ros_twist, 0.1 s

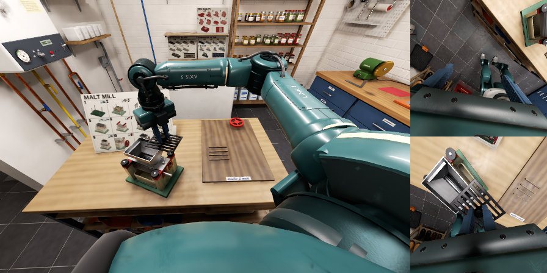R 475 -103 239, -1 0 -100, 20 -98 0, 18. L 298 271 368, 0 0 -100, 0 -100 0, 110. Base. Head -32 43. Camera 100 -44 565, 62 -39 -68, -53 -85 0

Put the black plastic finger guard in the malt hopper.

right_twist: {linear: {x: 0.104, y: 0.181, z: -0.007}, angular: {x: -0.06, y: -0.02, z: -0.19}}
right_gripper: {position: 0.000}
left_twist: {linear: {x: 0.000, y: 0.000, z: 0.000}, angular: {x: 0.00, y: 0.00, z: 0.00}}
left_gripper: {position: 0.110}
cmd_vel: {linear: {x: 0.000, y: 0.000}, angular: {z: 0.00}}
head: {pan: 0.00, tilt: 0.00}
